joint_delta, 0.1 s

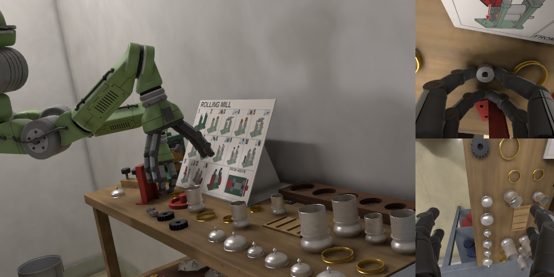R joints 45 -25 94 55 121 146 76, 380 -500 183, 14 -15 -98, 99 1 14, 126, tips 18 -74 147, 18 74 147, -18 74 147, -18 -74 147. L joints -28 14 60 18 44 -119 167, 515 -46 17, -10 -1 -99, 14 -99 -1, 23, tips 19 20 146, 18 -19 147, -18 -6 147, -18 10 146. Torso joints 703. Base. Camera -134 -1593 430, 47 87 -16, 85 -50 -17

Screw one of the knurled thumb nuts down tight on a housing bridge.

R500501500499500500500500i500500500m500500500r500500500 L500501498500501501499499t500500500i500501500m500502500r500495500 B500500500
